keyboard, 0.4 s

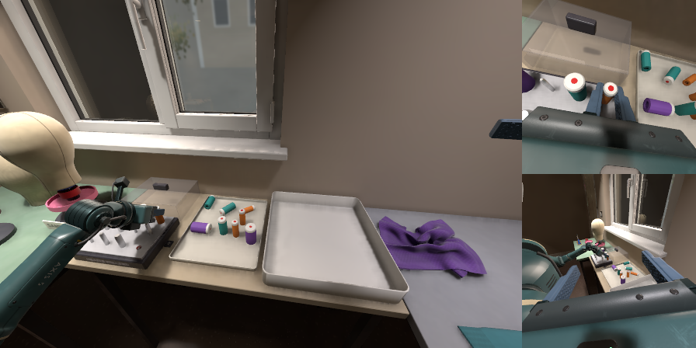R 251 64 143, -87 7 49, 48 -17 86, 110. L -353 401 447, 11 63 77, 99 0 -14, 21. Base. Camera 494, 0 50 87, 100 0 0

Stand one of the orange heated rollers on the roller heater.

L> r8 s2 z15
